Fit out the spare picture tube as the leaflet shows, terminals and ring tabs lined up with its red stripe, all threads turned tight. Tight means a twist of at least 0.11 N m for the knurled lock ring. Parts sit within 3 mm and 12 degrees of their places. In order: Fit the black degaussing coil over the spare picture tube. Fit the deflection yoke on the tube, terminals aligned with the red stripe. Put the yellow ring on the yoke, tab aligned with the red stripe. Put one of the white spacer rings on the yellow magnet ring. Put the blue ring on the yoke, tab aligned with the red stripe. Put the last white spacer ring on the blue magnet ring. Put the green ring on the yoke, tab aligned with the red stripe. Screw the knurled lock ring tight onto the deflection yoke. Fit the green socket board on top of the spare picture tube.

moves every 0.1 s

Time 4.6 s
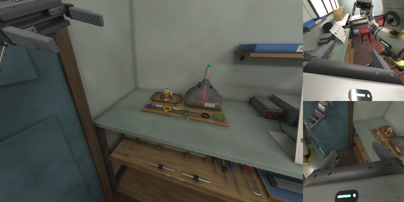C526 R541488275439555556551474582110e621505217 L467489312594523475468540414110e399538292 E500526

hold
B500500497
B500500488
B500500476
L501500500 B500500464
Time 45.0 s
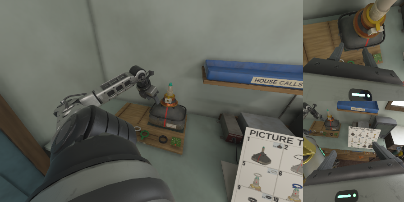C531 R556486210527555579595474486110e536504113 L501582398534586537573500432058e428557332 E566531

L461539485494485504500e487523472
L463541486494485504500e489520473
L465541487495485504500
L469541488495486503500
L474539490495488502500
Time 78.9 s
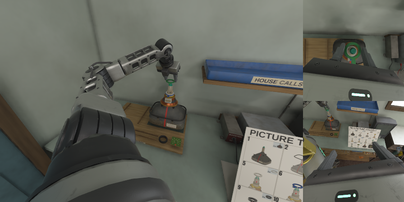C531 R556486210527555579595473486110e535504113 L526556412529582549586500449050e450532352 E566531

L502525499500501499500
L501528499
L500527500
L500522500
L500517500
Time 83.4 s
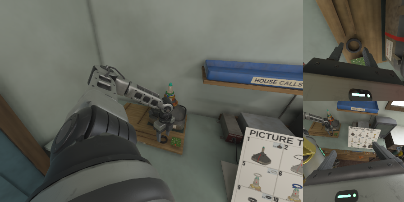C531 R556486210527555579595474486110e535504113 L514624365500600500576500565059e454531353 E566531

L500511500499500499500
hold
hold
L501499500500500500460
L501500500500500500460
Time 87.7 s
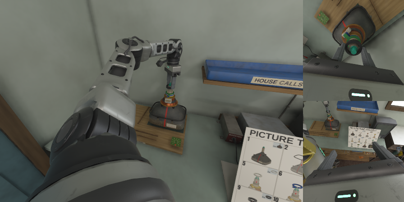C531 R556486210527555579595474486110e535504113 L525564410500600501473499596048e478512354 E566531

L500516500
L501510500
L500505500
hold
L500504500
hold
L500504500500501500500
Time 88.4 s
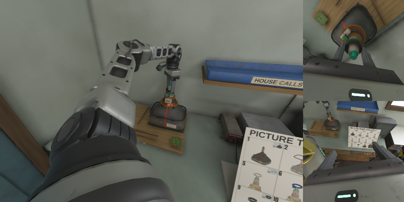C531 R556486210527555579595473486110e536504113 L525570410500600500473500596049e478513355 E566531

L500506500500508500500
L500507500500517500500
L500507500500534500500
L500507500500548501500e497506501
L500507500500555501500e499504501
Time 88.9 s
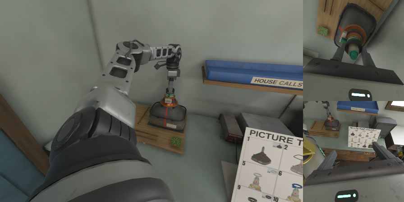C531 R556486210527555579595473486110e536504113 L526570410501600500519500598049e478514355 E566531

L500507500500557501500e500501500
L500507500500557501500
L500507500500557500500
L500507499500557500500
L500507499500557501500
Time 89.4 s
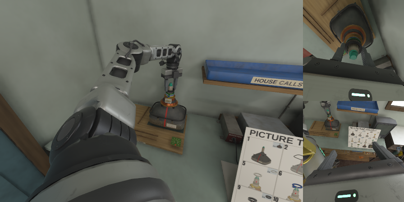C531 R556486210527555579595473486110e536504113 L526570410501600501594499533049e478514355 E566531

L500507499500557501500
L500507499500557501500
L499507499499557501500
L499507499499557501500
L499507499500557502500
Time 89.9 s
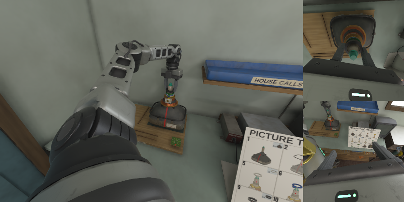C531 R556486210527555579595473486110e536504113 L526570410501600501582499443049e478514355 E566531

L499507499500557502500
L499507500500557502500
L499507500500557502500
L499507500501557502500
L499507500501557501500
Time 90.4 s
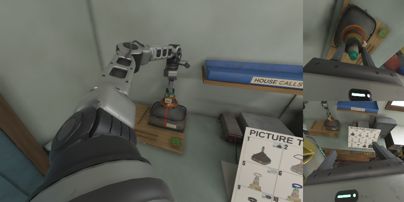C531 R556486210527555579595473486110e536504113 L526570410501600500482500402049e478514355 E566531

L499507500500557501500
L499507500500557501500
L499507500500557501500
L499507500500556501500
L499507500500556501500
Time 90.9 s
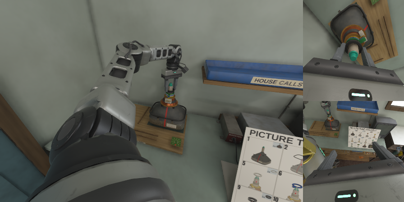C531 R556486210527555579595473486110e536504113 L526570410501600501406501466049e478514355 E566531

L499507500500554501500
L499507500500542501500
L499507500499527501500
L500507500499513501500
hold
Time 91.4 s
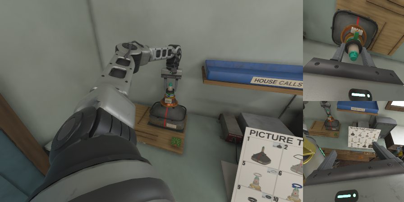C531 R556486210527555579595473486110e536504113 L526570410501600501404501529049e478514356 E566531

hold
L499504500
L499501500500501501510
L500500500
L500499500500496500500
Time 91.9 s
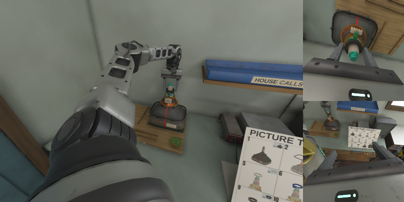C531 R556486210527555579595474486110e535504113 L525570409500600501405500530059e477514355 E566531

L500499500500477500500
L500500500500457500500
L500500500500448500500
L500500500500446499500
L500499500500445499500
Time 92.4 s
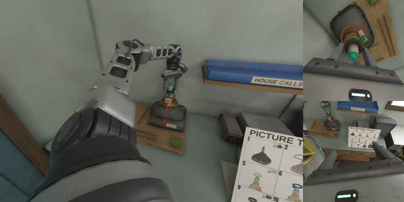C531 R556486210527555579595474486110e535504113 L525570410500600501409501459059e478513355 E566531

L500500500499445499500e501500500
L500500500500445499500
L500501500500445500500
L500500500500446500500
L500500501500446500500
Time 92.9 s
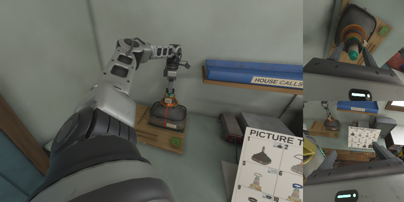C531 R556486210527555579595474486110e535504113 L525570410500600500497500400059e479511354 E566531

L500500500500445499500e499499500
L500500500500445499500
L500500500500445500500
L500500500500445500500
L500500500500446499500e500498500
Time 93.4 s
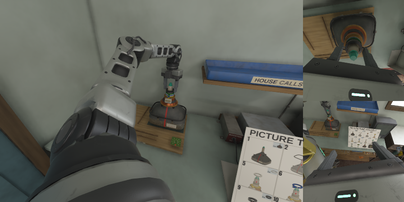C531 R556486210527555579595474486110e535504113 L525570410500600501584500445059e479510354 E566531

L500500500500446499500
L500500500500445500500
L500500500500445500500
L500500500500445499500e501499501
L500500500500446499500
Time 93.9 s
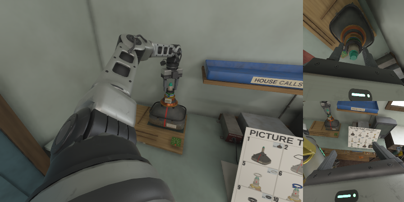C531 R556486210527555579595474486110e535504113 L525570410501600501591499542059e480509354 E566531

L500500500499446500500
L500500500499445500500
L500500500500445500500
L500500500500445500500e501497498
L500500499500446500500
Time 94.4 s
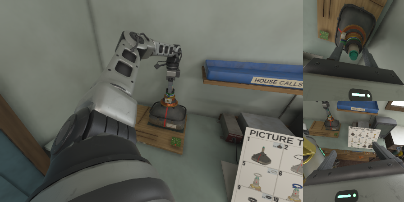C531 R556486210527555579595473486110e536504113 L525570410500600500511500599059e481507353 E566531

L500500500500449500500
L500500500500468499500
L500500500500488499500
hold
L500500500500500501460
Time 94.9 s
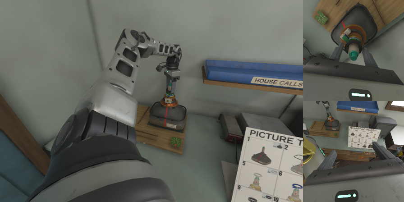C531 R556486210527555579595473486110e536504113 L525570410501600500473500596059e482505352 E566531

L500500500500501501460
L500500500500501500460
L500500500500500500490
L500501500500501500490
L500503500500508500490
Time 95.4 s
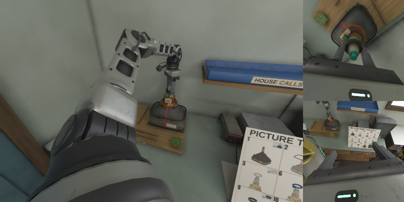C531 R556486210527555579595474486110e535504113 L525570410500600500474500596048e482505352 E566531

L500506500500517500500
L500507500500533500500
L500507500500548500500
L500507500500556501500e494508502
L500507500500557501500e495509503
